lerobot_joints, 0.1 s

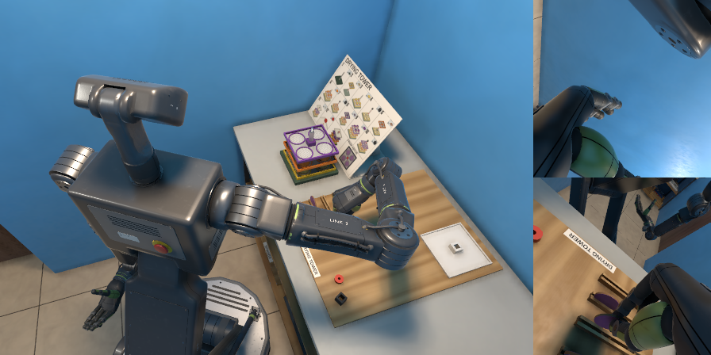R joints 21 81 -36 92 -64 90 57, 302 -431 893, 7 4 -100, -56 83 0, 0, tips 15 38 124, 17 51 125, 7 44 65, -10 41 57, -22 41 52. L joints 8 17 -120 26 117 -99 -7, -145 284 701, -64 16 75, 77 15 62, 96, tips 15 12 123, 21 -106 124, 4 -106 125, -13 -107 122, -28 -104 102. Torso joints 458. Base. Camera -364 -386 1854, 61 19 -77, 29 -96 -1
{"right_j1.pos": 20.8, "right_j2.pos": 81.4, "right_j3.pos": -36.1, "right_j4.pos": 91.7, "right_j5.pos": -64.4, "right_j6.pos": 90.1, "right_j7.pos": 57.0, "right_grip.pos": 0, "right_thumb_x.pos": 14.7, "right_thumb_y.pos": 38.3, "right_thumb_z.pos": 124.3, "right_index_x.pos": 16.8, "right_index_y.pos": 51.2, "right_index_z.pos": 125.5, "right_middle_x.pos": 6.5, "right_middle_y.pos": 44.0, "right_middle_z.pos": 64.8, "right_ring_x.pos": -9.7, "right_ring_y.pos": 40.9, "right_ring_z.pos": 57.2, "right_little_x.pos": -21.6, "right_little_y.pos": 41.1, "right_little_z.pos": 52.0, "left_j1.pos": 8.1, "left_j2.pos": 17.1, "left_j3.pos": -119.7, "left_j4.pos": 26.0, "left_j5.pos": 117.2, "left_j6.pos": -98.6, "left_j7.pos": -7.0, "left_grip.pos": 100, "left_thumb_x.pos": 15.1, "left_thumb_y.pos": 12.0, "left_thumb_z.pos": 123.1, "left_index_x.pos": 21.1, "left_index_y.pos": -105.7, "left_index_z.pos": 124.2, "left_middle_x.pos": 4.0, "left_middle_y.pos": -106.2, "left_middle_z.pos": 125.3, "left_ring_x.pos": -12.5, "left_ring_y.pos": -106.9, "left_ring_z.pos": 121.5, "left_little_x.pos": -28.1, "left_little_y.pos": -104.4, "left_little_z.pos": 102.2, "t1.pos": 458.3, "forward.pos": 0.0, "left.pos": 0.0, "turn_left.pos": 0.0}

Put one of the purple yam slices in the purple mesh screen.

{"right_j1.pos": 20.8, "right_j2.pos": 81.3, "right_j3.pos": -36.1, "right_j4.pos": 91.5, "right_j5.pos": -64.4, "right_j6.pos": 90.1, "right_j7.pos": 57.0, "right_grip.pos": 0, "right_thumb_x.pos": 15.9, "right_thumb_y.pos": 49.3, "right_thumb_z.pos": 120.7, "right_index_x.pos": 18.4, "right_index_y.pos": 40.4, "right_index_z.pos": 121.1, "right_middle_x.pos": 6.5, "right_middle_y.pos": 45.0, "right_middle_z.pos": 62.8, "right_ring_x.pos": -9.7, "right_ring_y.pos": 41.0, "right_ring_z.pos": 56.9, "right_little_x.pos": -21.4, "right_little_y.pos": 41.4, "right_little_z.pos": 51.2, "left_j1.pos": 8.1, "left_j2.pos": 17.1, "left_j3.pos": -119.7, "left_j4.pos": 25.9, "left_j5.pos": 117.2, "left_j6.pos": -98.6, "left_j7.pos": -7.1, "left_grip.pos": 100, "left_thumb_x.pos": 15.1, "left_thumb_y.pos": 12.0, "left_thumb_z.pos": 123.1, "left_index_x.pos": 21.1, "left_index_y.pos": -105.6, "left_index_z.pos": 124.2, "left_middle_x.pos": 4.0, "left_middle_y.pos": -106.2, "left_middle_z.pos": 125.3, "left_ring_x.pos": -12.5, "left_ring_y.pos": -106.9, "left_ring_z.pos": 121.5, "left_little_x.pos": -28.1, "left_little_y.pos": -104.4, "left_little_z.pos": 102.2, "t1.pos": 458.3, "forward.pos": 0.0, "left.pos": 0.0, "turn_left.pos": 0.0}
